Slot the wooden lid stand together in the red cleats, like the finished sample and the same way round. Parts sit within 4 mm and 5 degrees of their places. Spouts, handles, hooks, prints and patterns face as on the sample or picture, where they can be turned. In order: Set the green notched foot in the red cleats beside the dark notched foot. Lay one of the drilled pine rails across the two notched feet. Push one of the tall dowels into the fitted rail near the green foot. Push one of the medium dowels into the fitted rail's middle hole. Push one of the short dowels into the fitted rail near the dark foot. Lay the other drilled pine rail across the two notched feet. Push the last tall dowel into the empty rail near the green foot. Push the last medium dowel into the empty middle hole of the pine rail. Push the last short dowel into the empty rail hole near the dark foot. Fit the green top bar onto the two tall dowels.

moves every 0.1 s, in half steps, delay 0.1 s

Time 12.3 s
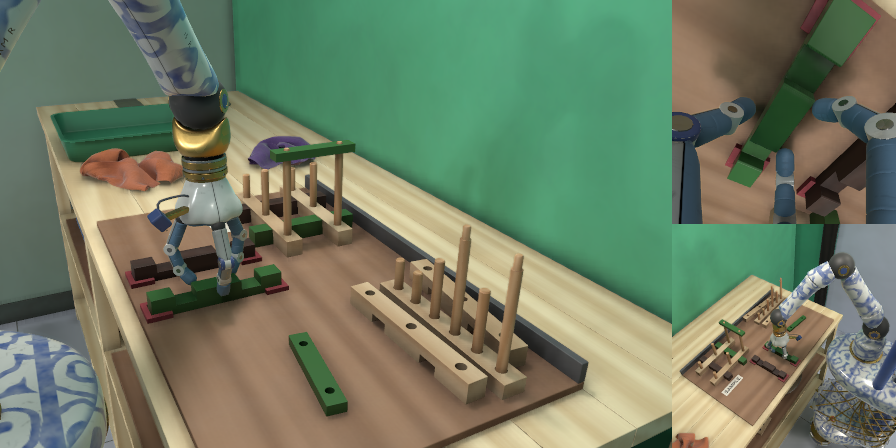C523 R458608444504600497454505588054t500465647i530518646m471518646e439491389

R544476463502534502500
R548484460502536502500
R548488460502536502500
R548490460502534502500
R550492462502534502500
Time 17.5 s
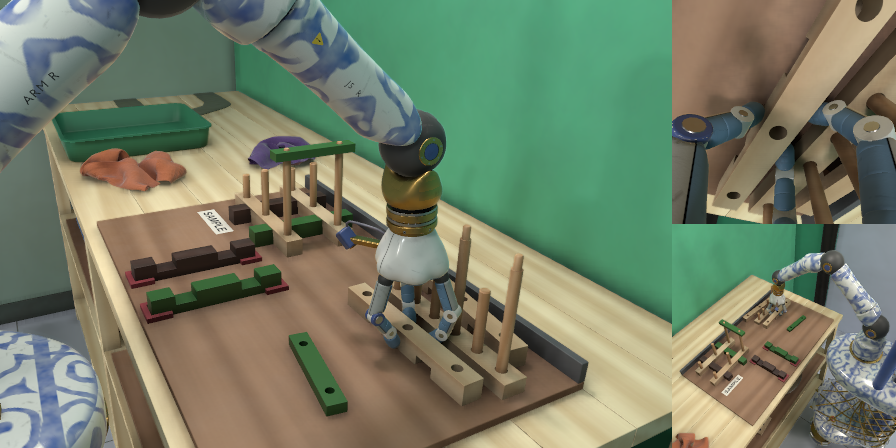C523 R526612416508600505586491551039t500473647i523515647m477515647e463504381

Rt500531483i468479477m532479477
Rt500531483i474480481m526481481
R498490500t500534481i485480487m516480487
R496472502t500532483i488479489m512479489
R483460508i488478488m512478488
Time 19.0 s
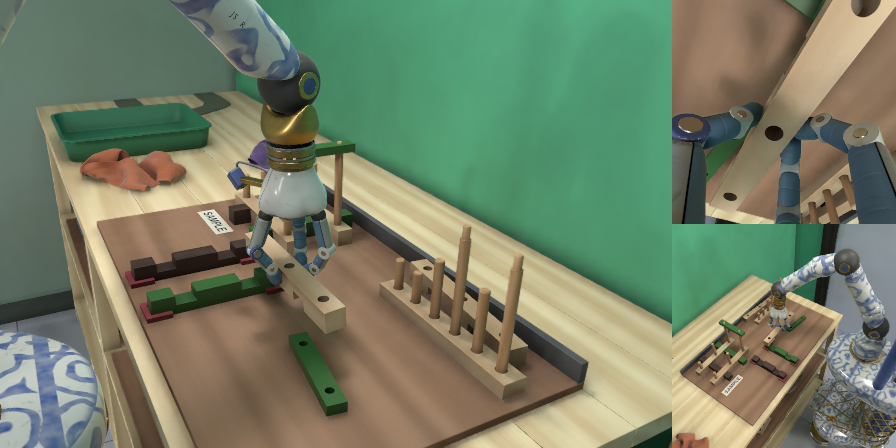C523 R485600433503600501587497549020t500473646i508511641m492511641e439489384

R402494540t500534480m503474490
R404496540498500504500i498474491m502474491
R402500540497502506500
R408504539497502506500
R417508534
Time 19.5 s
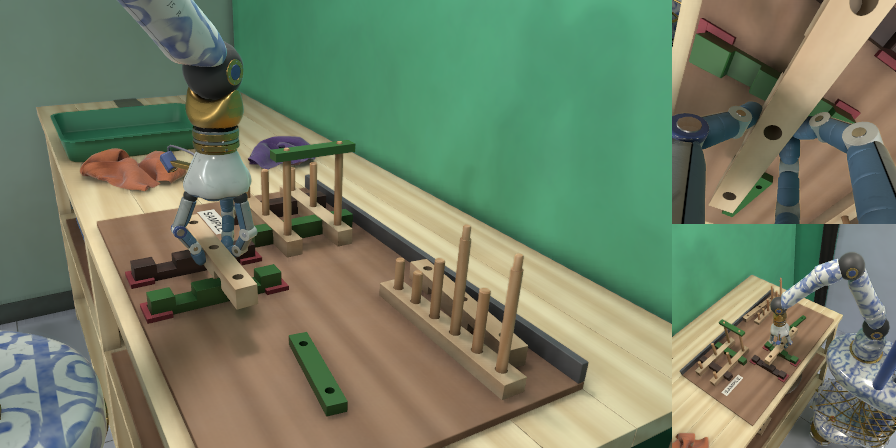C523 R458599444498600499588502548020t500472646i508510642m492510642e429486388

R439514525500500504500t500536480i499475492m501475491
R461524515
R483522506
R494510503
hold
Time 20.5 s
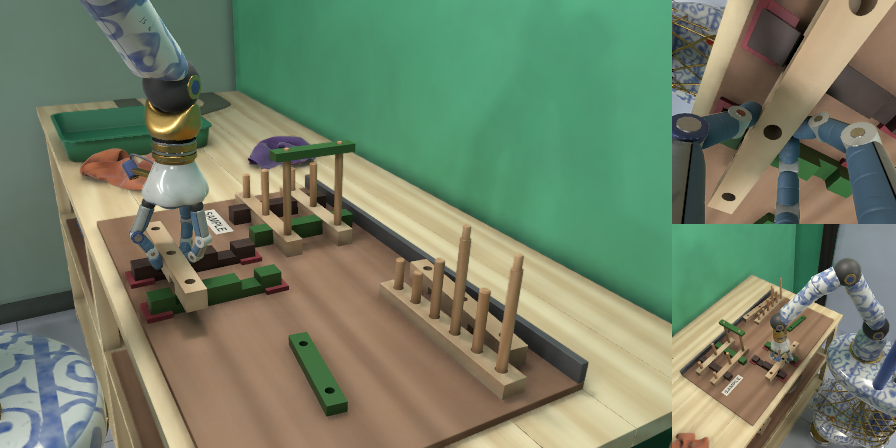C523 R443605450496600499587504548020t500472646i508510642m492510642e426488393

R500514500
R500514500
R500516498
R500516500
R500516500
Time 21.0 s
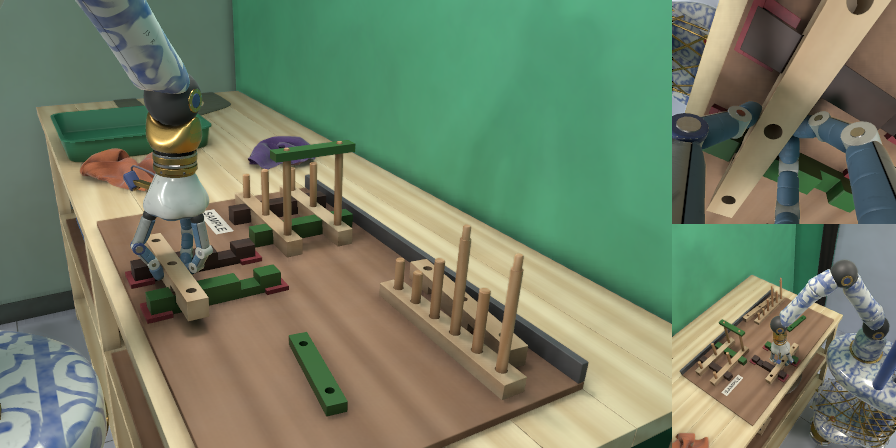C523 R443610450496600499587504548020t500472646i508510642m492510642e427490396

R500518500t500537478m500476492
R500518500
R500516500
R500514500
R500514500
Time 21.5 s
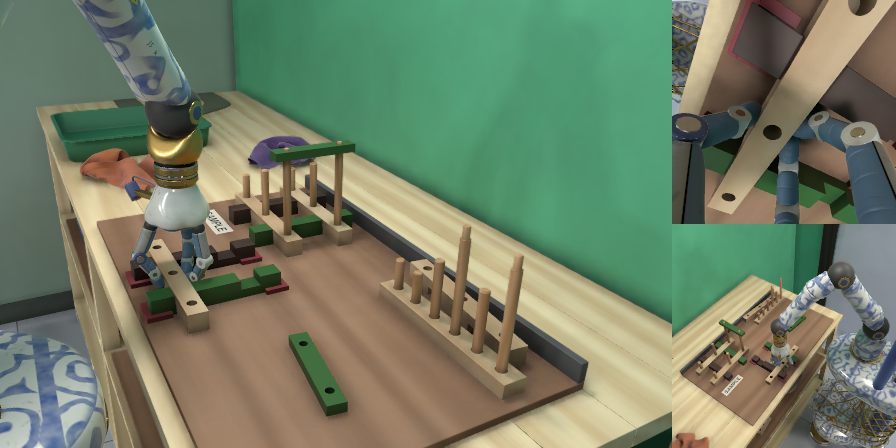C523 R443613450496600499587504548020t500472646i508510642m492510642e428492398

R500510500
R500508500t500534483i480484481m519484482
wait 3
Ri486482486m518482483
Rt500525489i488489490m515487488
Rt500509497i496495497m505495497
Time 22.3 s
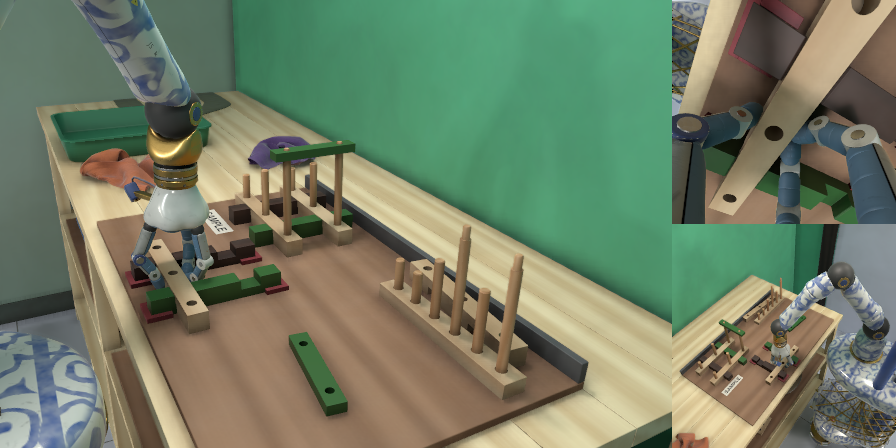C523 R443614450496600499587504548019t500473646i504511640m493511641e428492398

Rt500499500i501500500m499500500
Rt500499500i501500500m499500500
Rt500498500i502501500m498501500
Rt500499500i502501500m498501500
Rt500497499i503502500m497502500
hold
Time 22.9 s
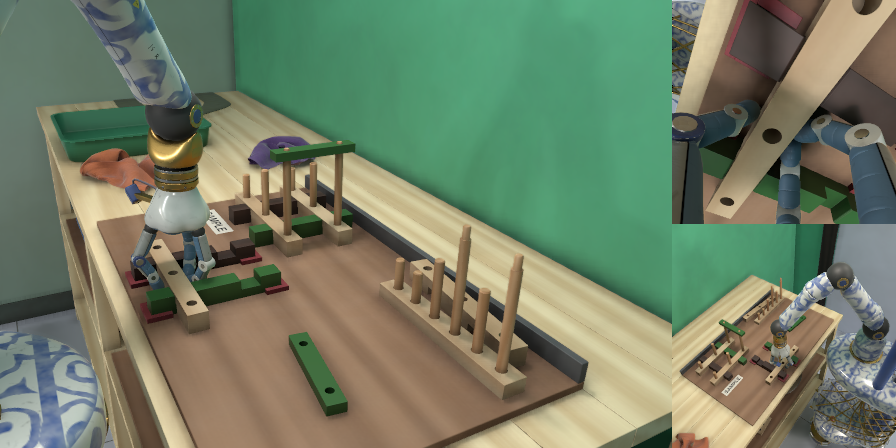C523 R443615450496600499587504548025t500469646i507513640m491513641e429492398

Rt500498500
Rt500501500m498501501
Rt500503500
R502496498t500504500m498500501
R502490498m498500501
R504474498
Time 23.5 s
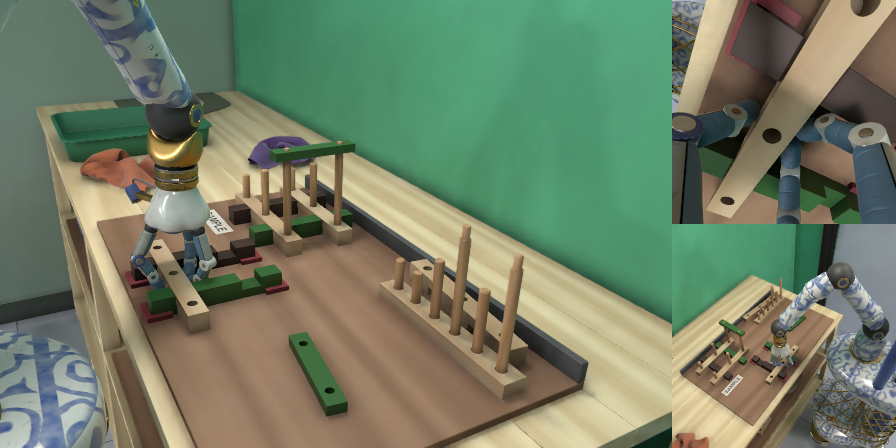C523 R443614450496600499587504548028t500469646i509514640m489514641e429492398

R512456497502498500500t500502500
R535446488500492498500m501500500
R562446481500486498500t500503499
R580450474500484500500t500500499i509501503m494502502
R587454468500482500500t500499501i513501505m490502504
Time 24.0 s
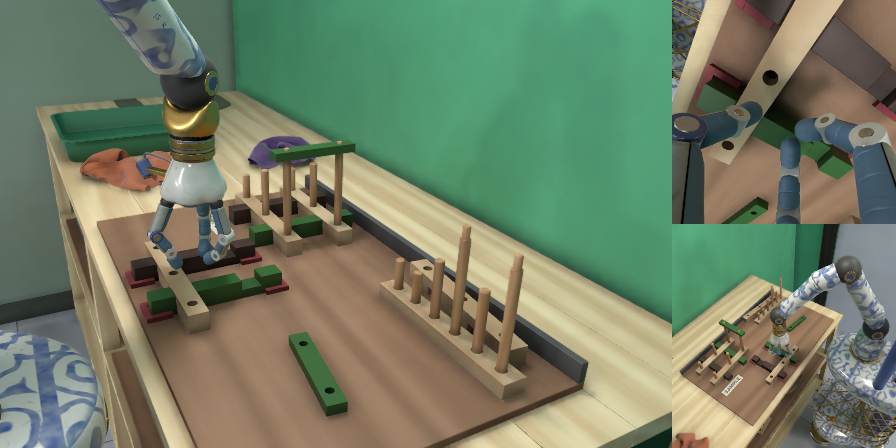C523 R453602447497600500584503555026t500471646i509514640m488514642e429488391

R589456467500482498500t500498501i514501505m488501504
R591458469500482498500i510501504m491501503
R591460469500482498500i506501502m494500501
R591462467500482498500
R589462467500482500500i502500500
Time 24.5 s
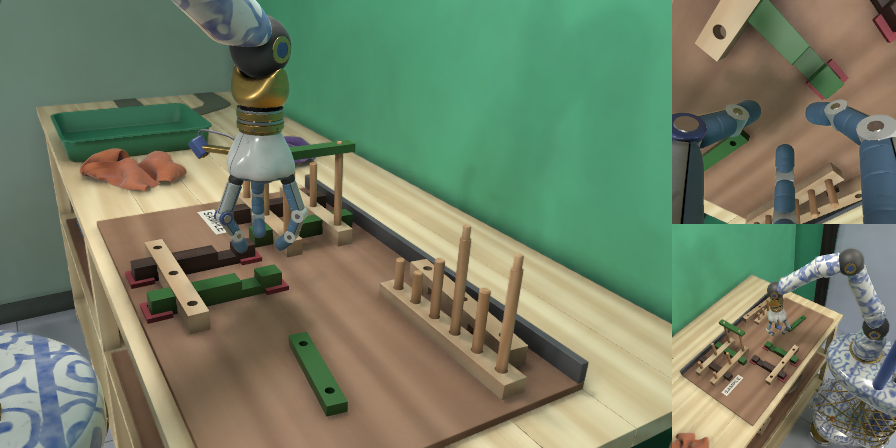C523 R478590438498600499573502568043t500469647i525515646m475515646e435487383

R589462467500482500500
R589460469500482498500
R591460469502482498500i501500500
R591462467502482498500
R591460467500482498500m499500501
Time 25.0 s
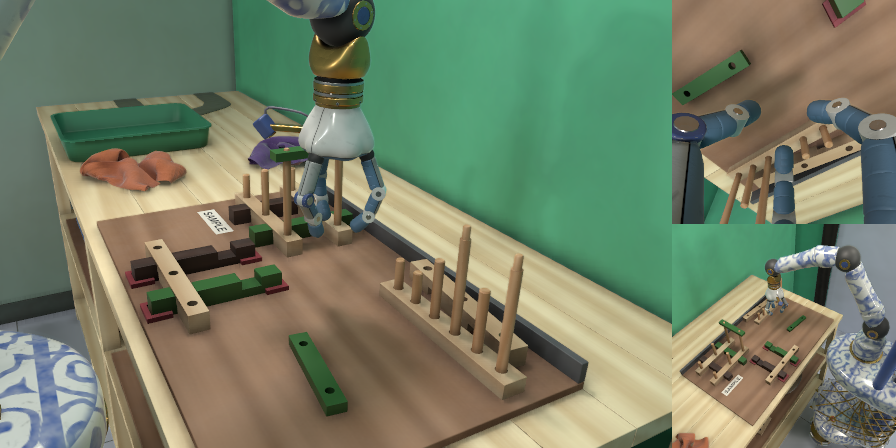C523 R503579429499600500560501580045t500469647i526515646m474515646e444489380

R589460469500482498500
R589462469500482498500
R591464467502480498500
R589468469502482498500
R581476472500484498500
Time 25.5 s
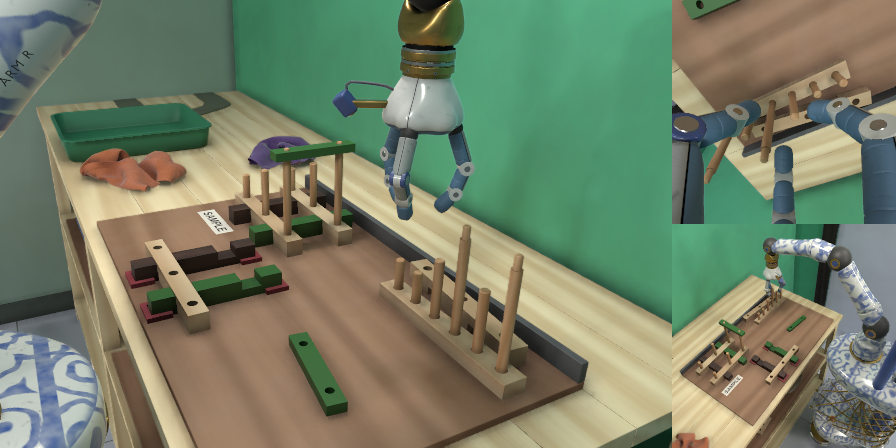C523 R527568420500600501545500589046t500469647i527515646m473515647e457497378

R568490478500486498500
R545508485
R521520493500496500500
R506516499
hold
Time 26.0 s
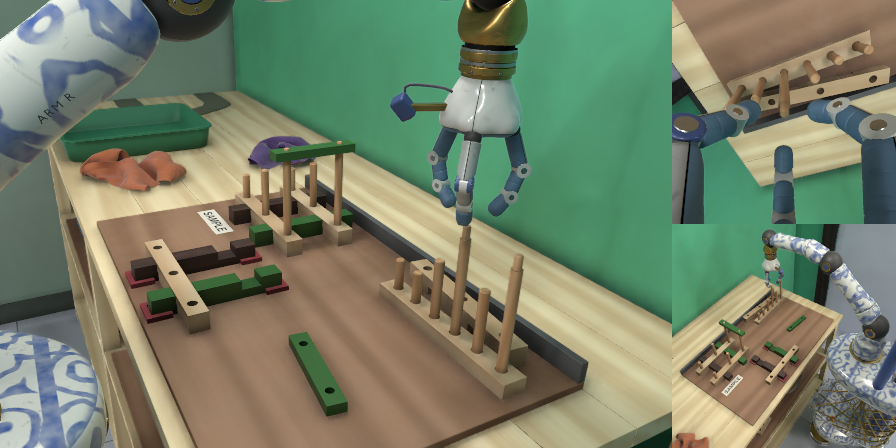C523 R540569416500600500537500593046t500469647i527515646m473515647e468508379

R500500500
hold
R500502500t500503500i498499500m503498500
R498508500t500505500i493496500m505497500
R498516500t500505500i491495500m505497500
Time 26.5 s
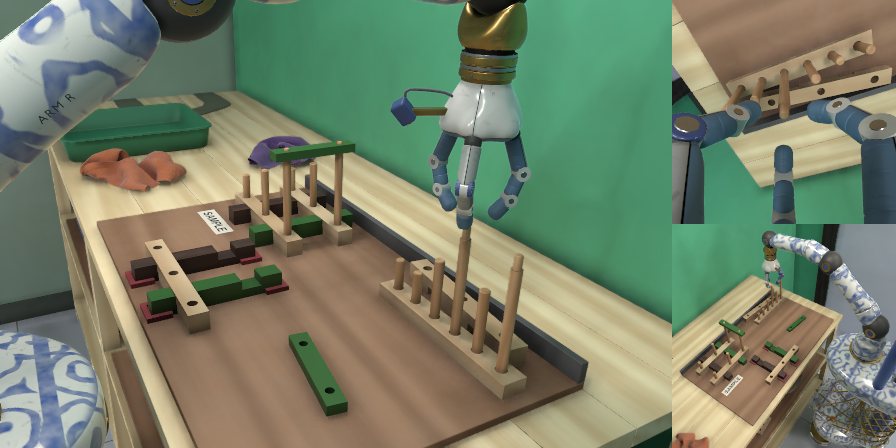C523 R540570416500600500537500593043t500471647i526515646m474515647e468508379

R498520500t500505500i496498500m505497500
R500522498t500505500i496498500m505497500
R500520498t500503499i496498499m505498498
R500522500t500511495i485491493m515492492
R500520500t500503499i498498499m504498498
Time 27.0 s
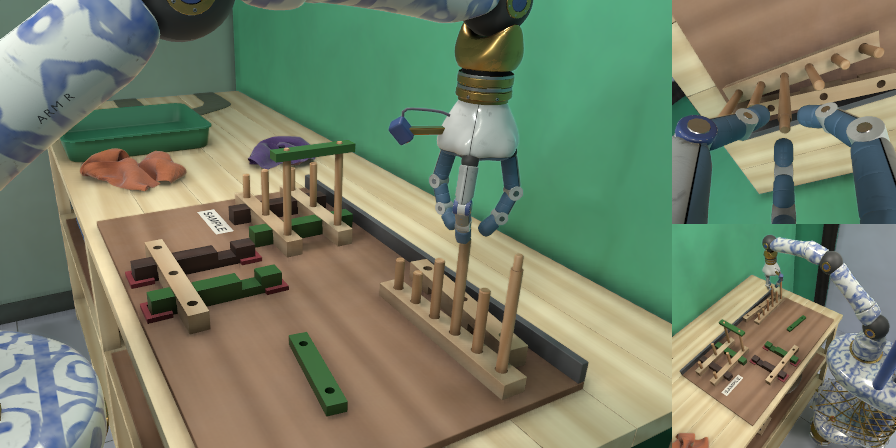C523 R540575416500600500537500593026t500478646i518510646m482510646e468508379

R500520500t500508497i491495496m510494496
R500520500t500496503i507504504m494504504
R500520500
R500514500t500495503i508504504m492504504
Rt500498501i503502501m496502502
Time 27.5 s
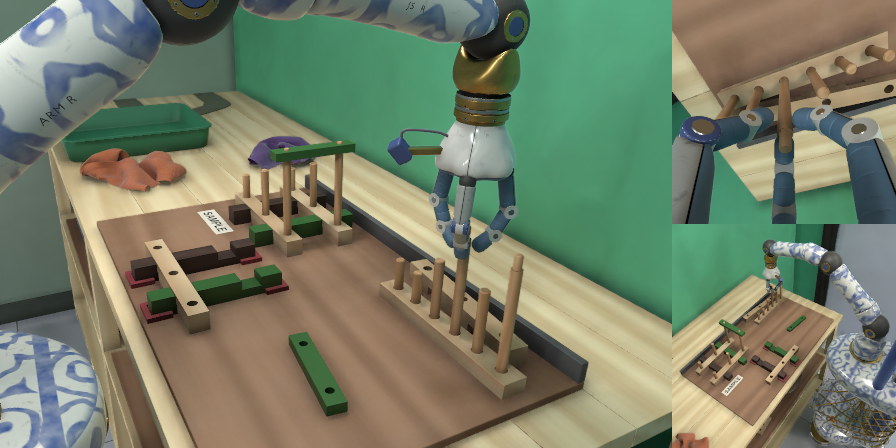C523 R540581416500600500537500593021t500480646i516509646m484509646e468509379

hold
hold
Rt500505500i496498500m504498500
Rt500506500m505497500
Ri496497500m505497500
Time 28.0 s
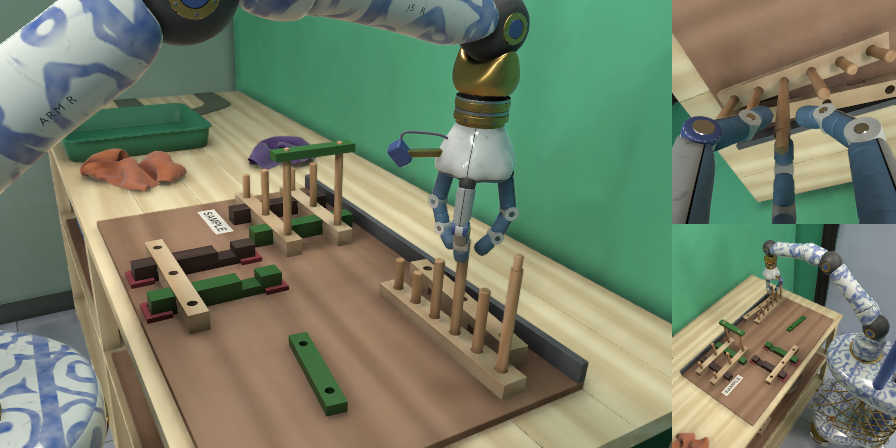C523 R540581416500600500537500593022t500482647i516510647m483510647e468509379

Rt500506500i495497500m505497500
Rt500506500i495497500m505497500
Ri495497500m505497500
Rt500506496i492495495m509495494
Rt500514491i481489487m519489486
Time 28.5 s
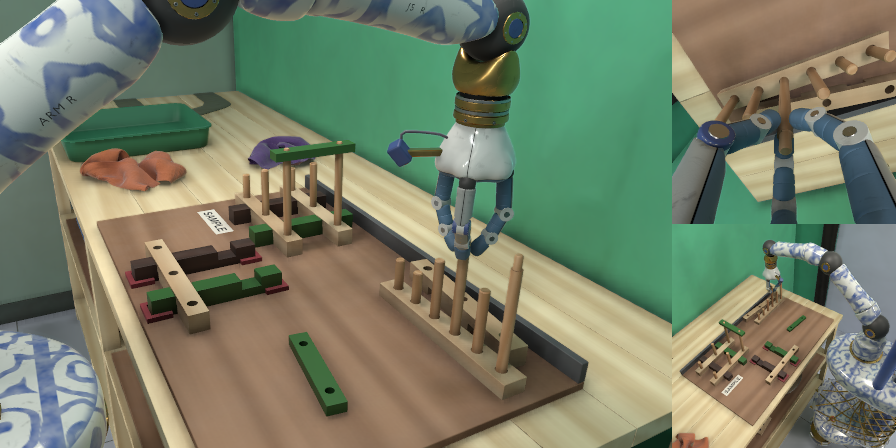C523 R540581416500600500537500593010t500488648i512507648m488507648e468509379

R500494500t500517489i478488484m522487483
R500474500t500516491i480489486m520488486
R494458501t500520488i475486481m526485481
R482456502500498498500t500521487i473485479m528484478
R460460505500494500500
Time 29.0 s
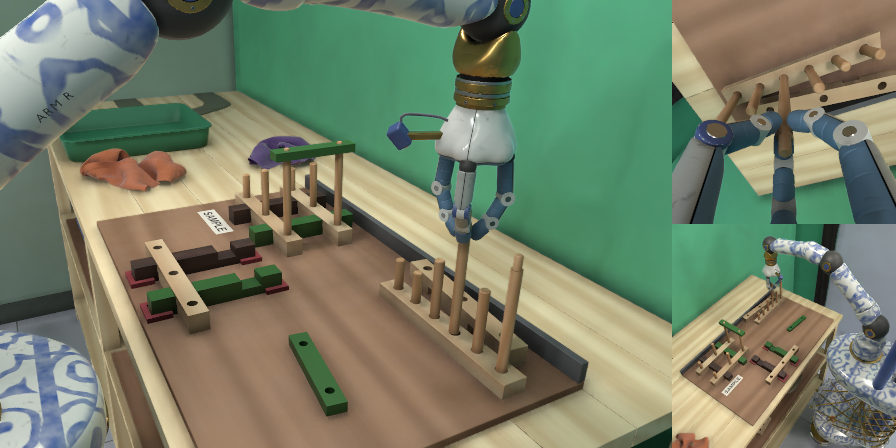C523 R539575416500600500537499593007t500489646i510505646m489506646e467508378

R427468509500490500500t500521486
R401478514500488500500
R391486515500488500500
R391492515500488502500t500522486i472484477m529483476
R391494515500488502500i471484476m530483475
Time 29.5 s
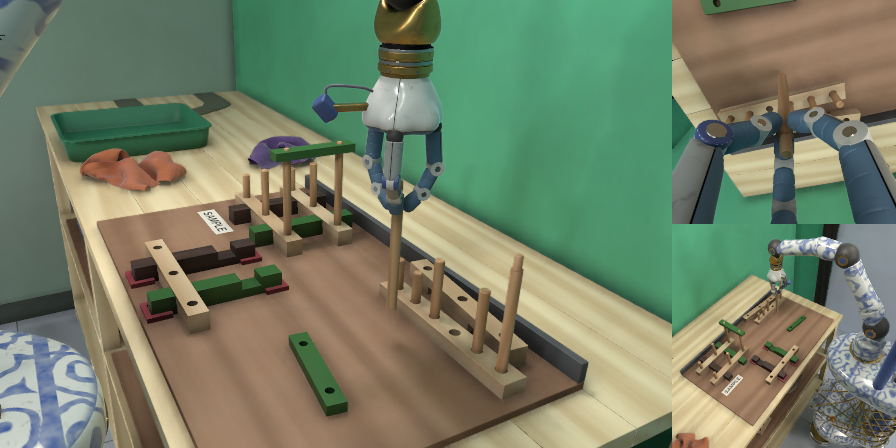C523 R516569419502600501528499596007t500490645i510506646m489506646e451492375

R389494515500488502500
R389496515498488502500
R391496515498486502500
R391496515500486502500
R389494515500488502500
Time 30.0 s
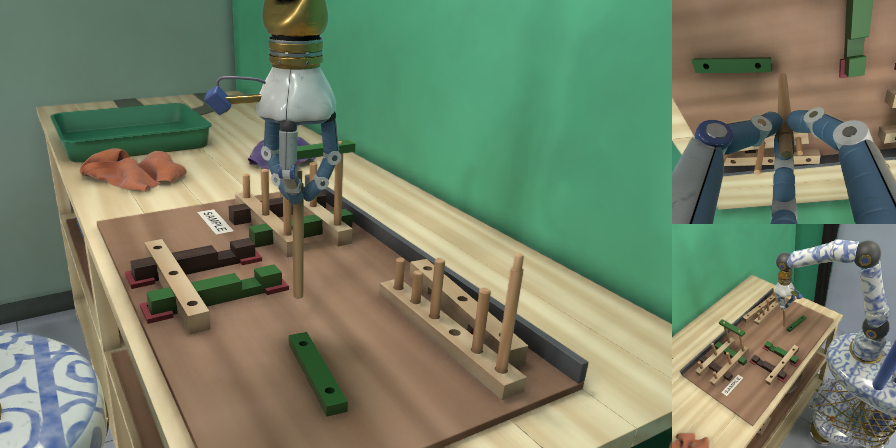C523 R486568423501600501516499599006t500490645i510506646m490506646e432481369

R389496515498488502500
R395500514500488502500
R407508513500488502500
R425514511498490502500
R451522508
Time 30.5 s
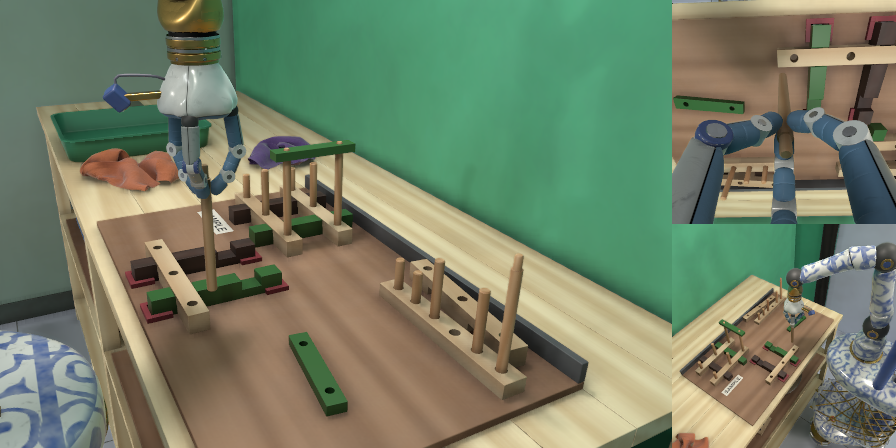C523 R458569427501600501505499600006t500490645i510506646m490506646e416476364

R472522505500498502500
R488514501
R498504500
hold
hold
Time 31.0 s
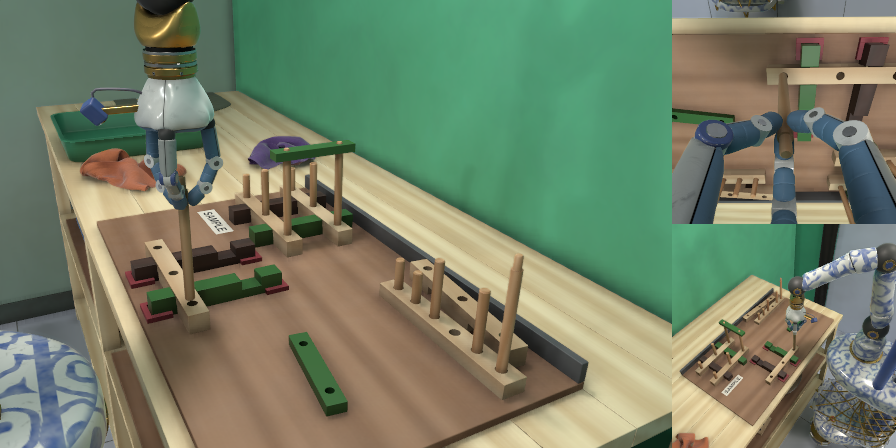C523 R453572428500600501503499600006t500490645i510506646m490506646e415476364

R500506498504500500500
R502510496506500499500
R502512498
R500512500502500500500
R500514500
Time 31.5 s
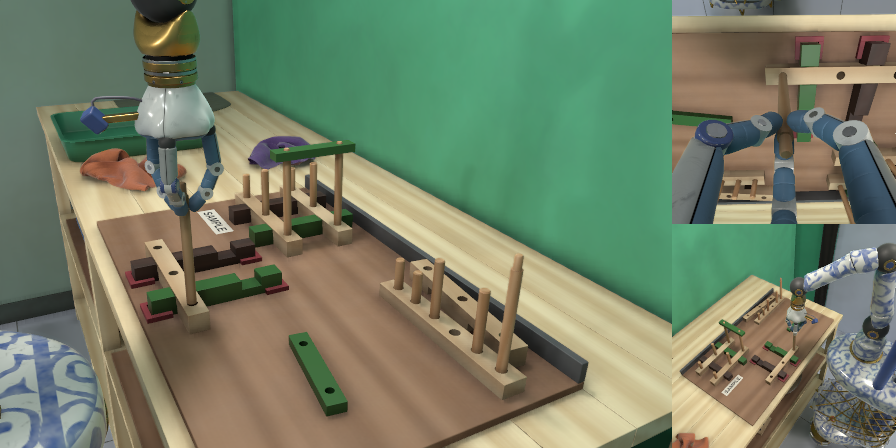C523 R453575427501600503503497600006t500490645i510506646m490506646e414476363

R500512498
R500510500i470484476m530482475
R500508500
Rt500523486i470484475m531482474
hold
Rt500517490i476487483m525485482
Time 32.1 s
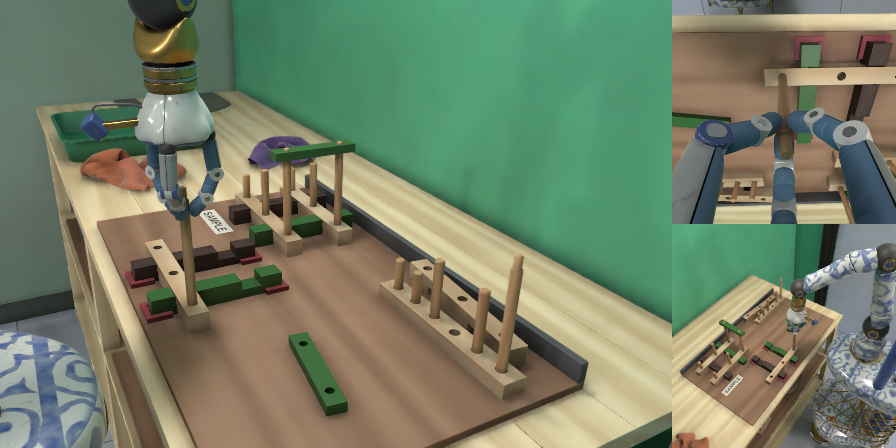C523 R453576427501600504503496600007t500490645i510506646m489506646e415476363

Rt500506497i491495495m509495495
Rt500499500i501500500m499500500
Rt500499500i501501500m499501500
Rt500498500i501501500m499501500
Rt500498500i501501500m499501500
R500500500t500497500i502502500m498501500
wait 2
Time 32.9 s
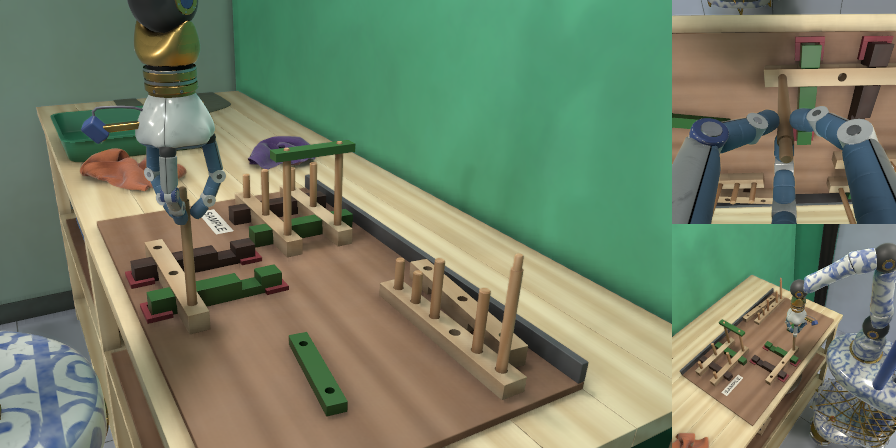C523 R453577427501600504503496600013t500486646i513507646m486508647e415476364

Rt500498500i502501500m499501500
R500494500t500498501m499501500
R500472500498500500500t500498501
R502450502496500500500t500498501
R502446502496500500500t500499500m499500500
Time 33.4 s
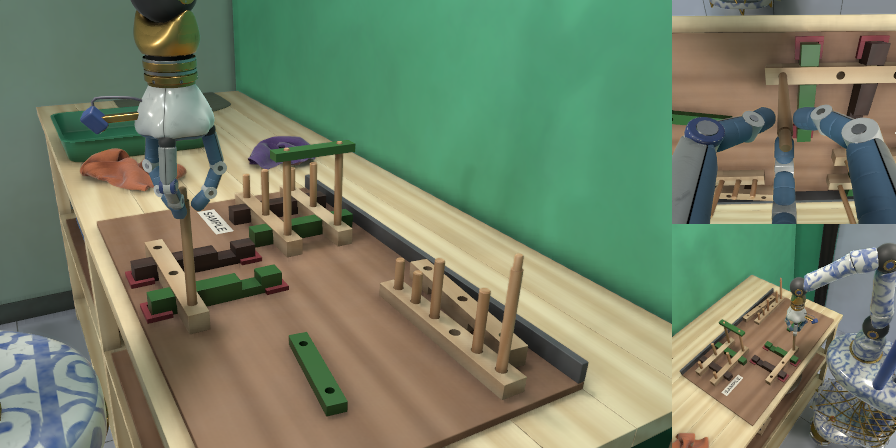C523 R453573427501600503503497600019t500483647i515509646m485509647e414476363

R500454502
R500472502498500500500
hold
hold
hold
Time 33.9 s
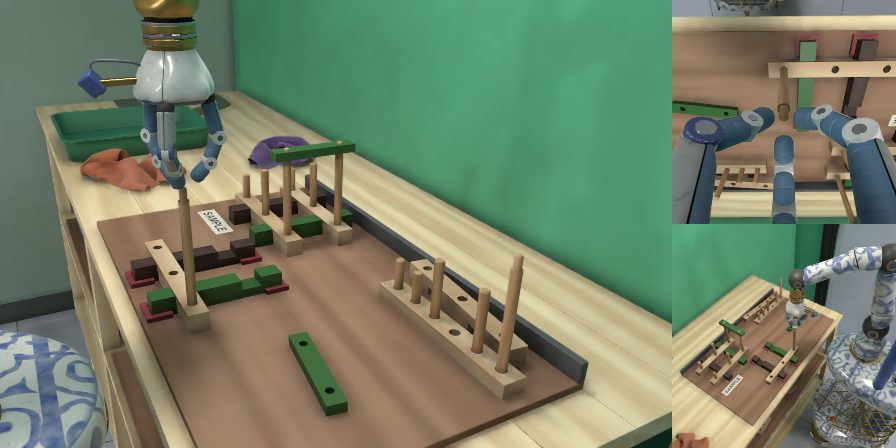C523 R453565428501600501503499600020t500482646i515509646m484509647e412476362

Rt500503500i499499501m502499500
Rt500505500i497498500m504498500
hold
Rt500505500i496497500m505497500
Rt500505500i496498500m505497500
Rt500505500i496498500m505497500
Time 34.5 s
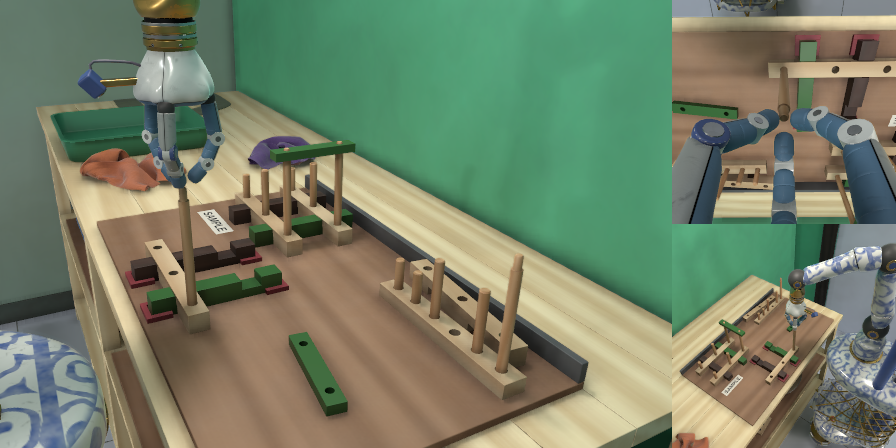C523 R453565428501600501503499600012t500487647i513507646m488507647e413476362

Rt500505500i496498500m505497500
Rt500505500i496498500m505497500
Rt500504500i496497500m505497500
R500506500i495497500
R500512500t500504498i496497498m506496497
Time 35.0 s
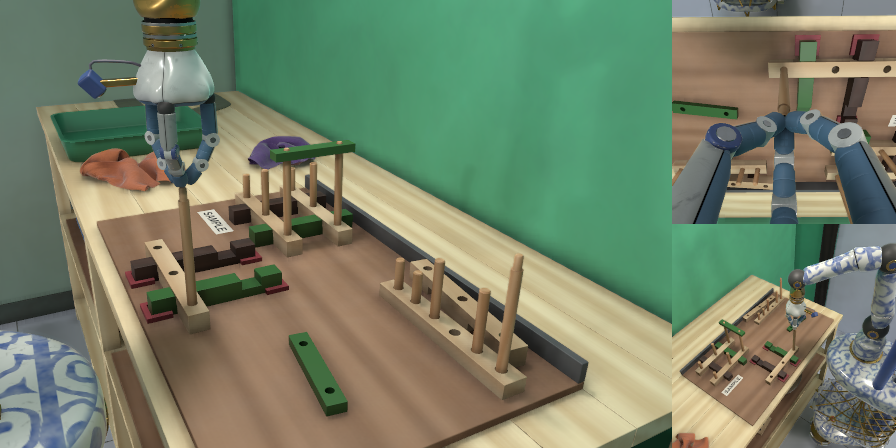C523 R453565428501600501503499600000t500493647i508505647m493504648e413476362

R500520500t500506497i494496496m507495495
R500524500i495497497m507496496
R500530498t500508496i492495495m509494494
R500534498m509494495
R500536500
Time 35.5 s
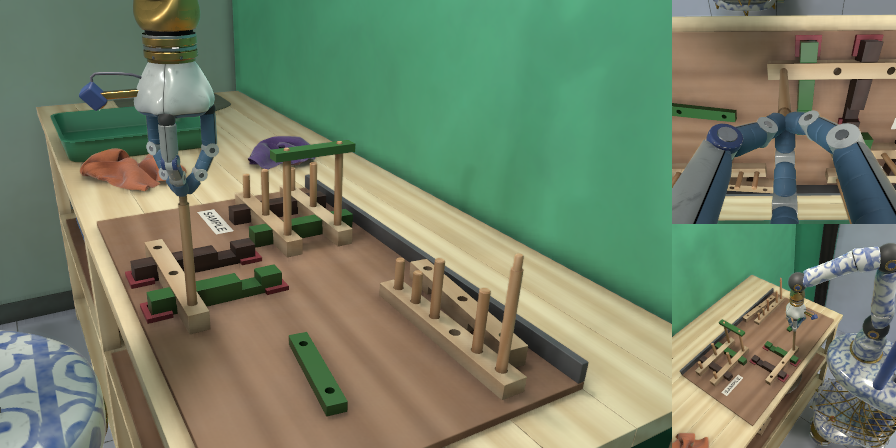C523 R453569428501600501503499600000t500494647i507505647m495504647e414476363

R500532500
R500526498
R500524498
R500512500
R500502500
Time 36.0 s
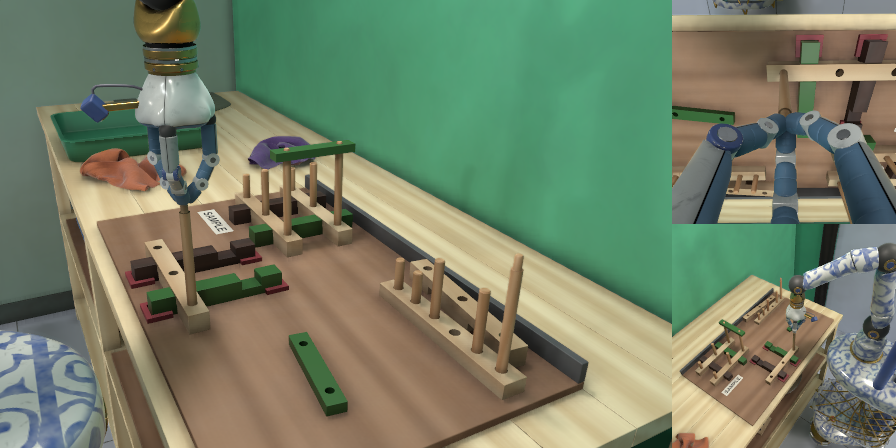C523 R453571428501600502503498600000t500495646i507505646m495505647e414476363

R500500500
hold
hold
R500496500
R502488500t500502498i496497497m504496496
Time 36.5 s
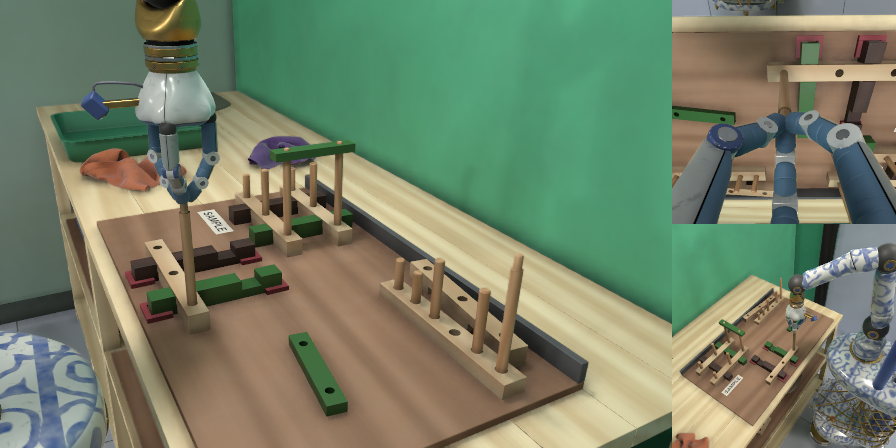C523 R453570428501600501503499600000t500494647i507505647m495505648e414476363

R514478498t500493499i504502499m495501498
R530474498t500486500i510506500m488505499
R560486499i510506500m488506500
R586500498
R602510496t500497500
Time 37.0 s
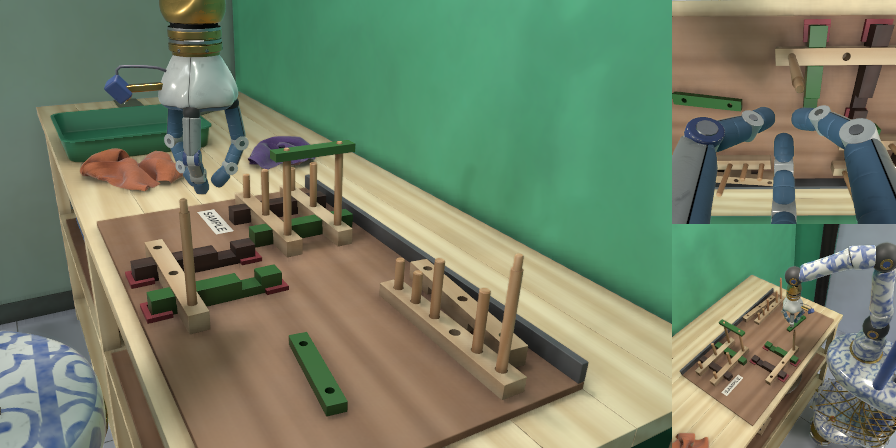C523 R463566427500600501503499600020t500481647i515509646m485509647e417477364

R604516496
R606520497
R606520497
R606520497
R606522497
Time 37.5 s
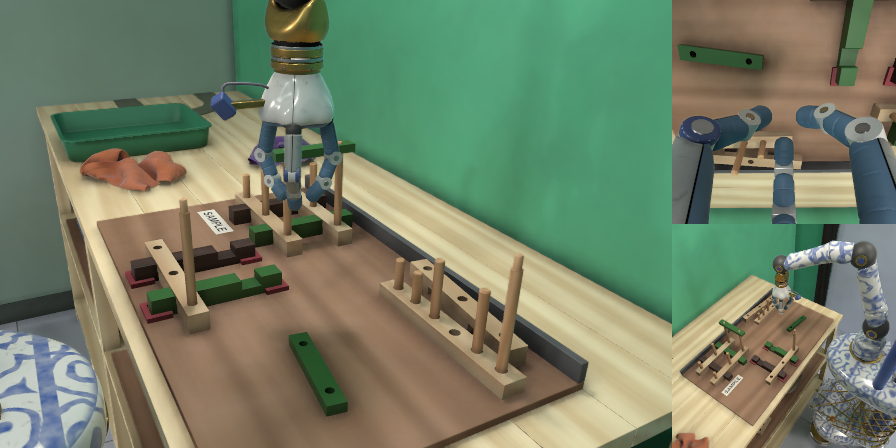C523 R491570427500600501503500600025t500480647i517510646m482510647e434482372

R608522497
R608520497
R606522497
R602526498
R593530499
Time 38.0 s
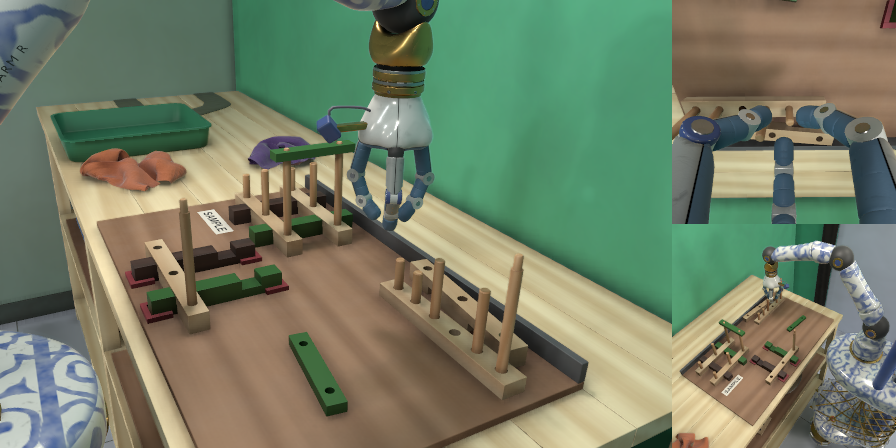C523 R520576426500600500503500600025t500480647i517510646m482510647e454495378

R576534499
R548536500
R524534501
R508522501
hold
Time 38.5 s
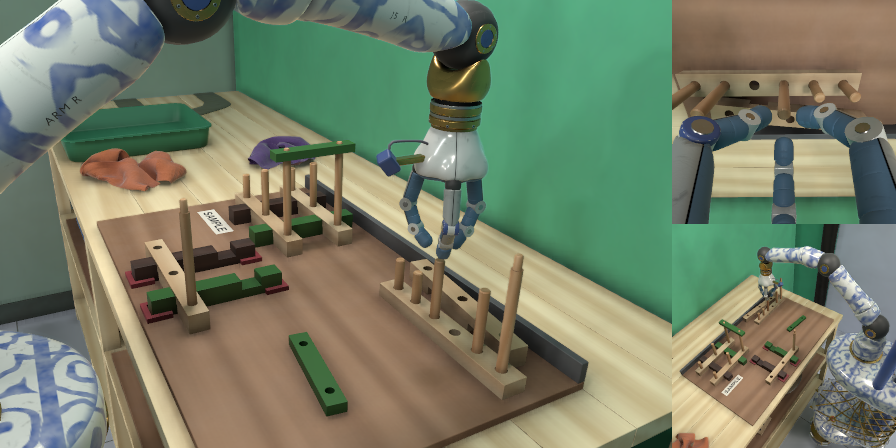C523 R535585426500600501503499600025t500480647i517510646m482510647e467509382

R498500500500498500500
hold
hold
R500516498
R500534498
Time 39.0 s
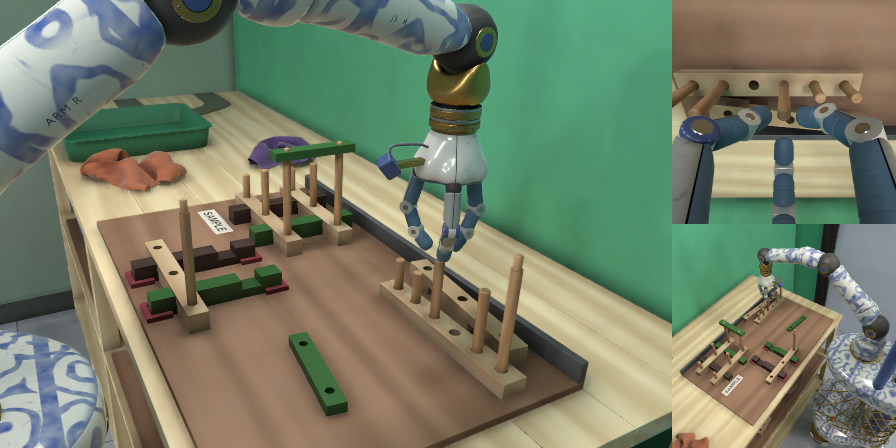C523 R535586426500600501502499600025t500480647i517510646m482510647e467509382

R500538500
R500530500
R500516500
hold
R500500500
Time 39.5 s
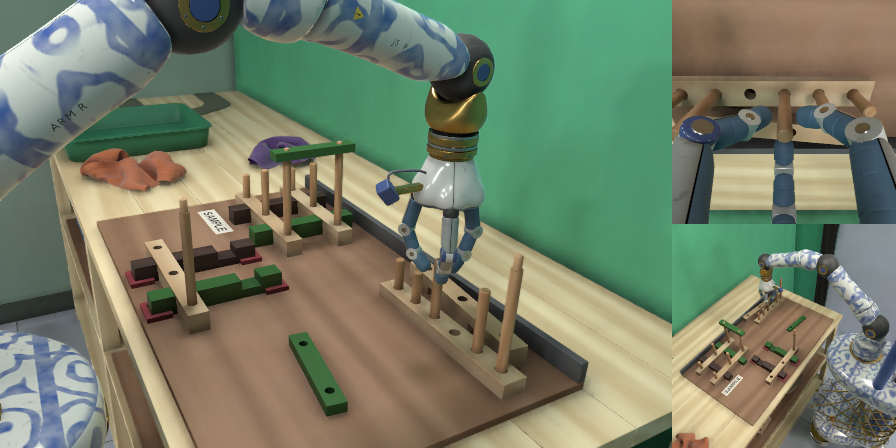C523 R535593425500600501502499600025t500480647i517510646m482510647e468511382

hold
Rt500503500i498499500m503498500
Rt500505500i496498500m505497500
Rt500505500
Rt500505500i496498500m505497500
Rt500505500i496497500m505497499
Rt500505500i496497500m505497499
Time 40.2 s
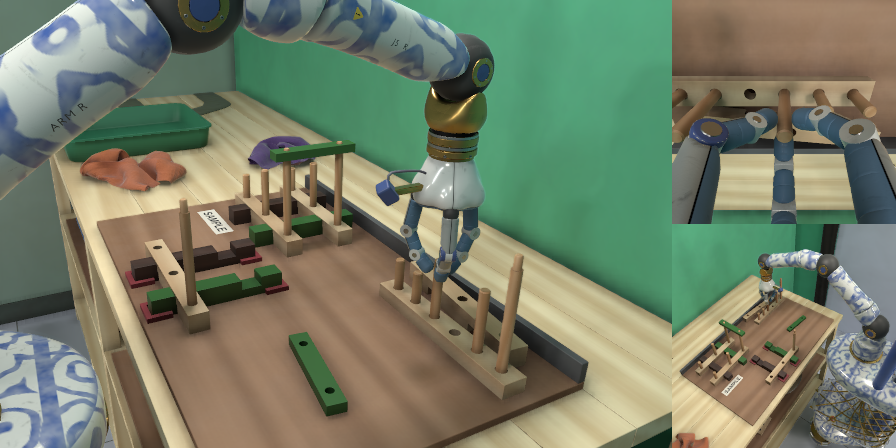C523 R535593425500600501502499600014t500486647i513508646m487507647e468511382

Rt500504500i496497500
Rt500506497i493496496m508496496
Rt500516490i480489486m520488486
Rt500522485i473484478m528484478
R500496500t500519488i476486482m524486482
R500480500i476485481m525486481
